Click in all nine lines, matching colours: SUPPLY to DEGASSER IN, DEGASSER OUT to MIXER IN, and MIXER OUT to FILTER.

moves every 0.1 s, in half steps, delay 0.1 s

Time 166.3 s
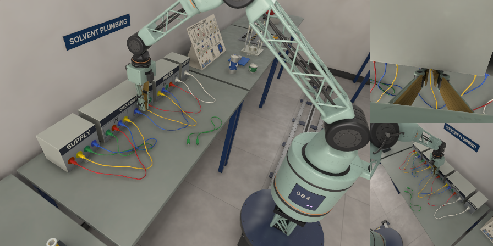C540 R455690506500600500552500585012e546539469

hold
hold
hold
R500500500
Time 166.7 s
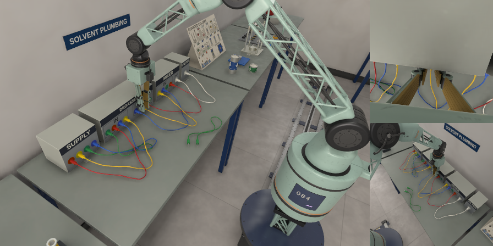C540 R455690506501600500552500585030e546539470

hold
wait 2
R505496497
R512492492
R525484484
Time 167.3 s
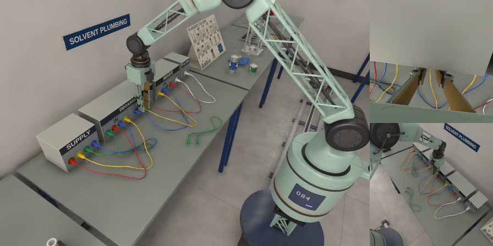C540 R456689506500600500552500585030e547538469

R541476474500498500500
R553474466500488500500
R557480462500476500500
R560490459499460498500
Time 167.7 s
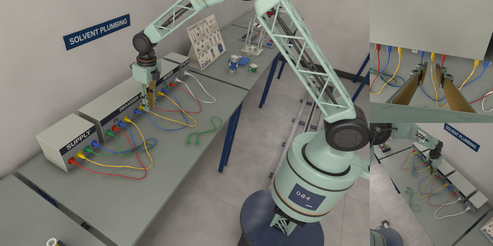C540 R466685500499600500546500589030e555528464

R561498456499446498500
R562504453498438496500
R564504452500434496500
R565504454501432497500
